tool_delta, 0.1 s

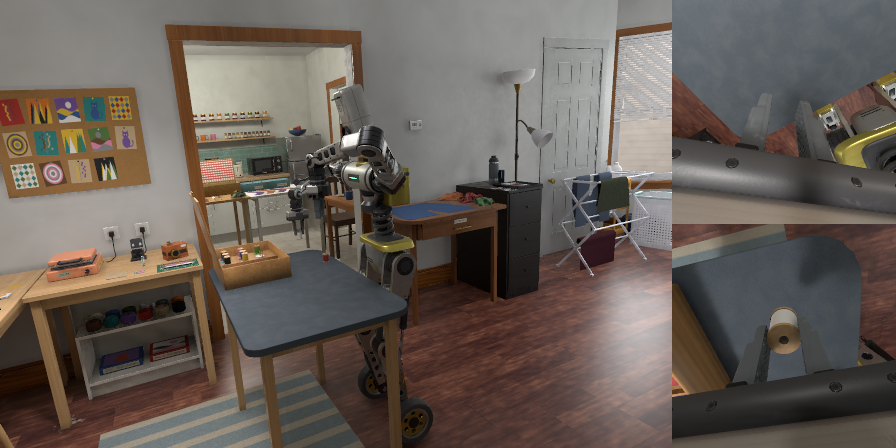R -235 491 2109, 0 100 0, 90 0 43, 29. L -84 295 1544, 0 100 0, 36 0 93, 26. Base. Camera 1416, -2 21 98, 100 7 0

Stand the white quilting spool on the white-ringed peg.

R494458482500500500491 L500500500 B500500500
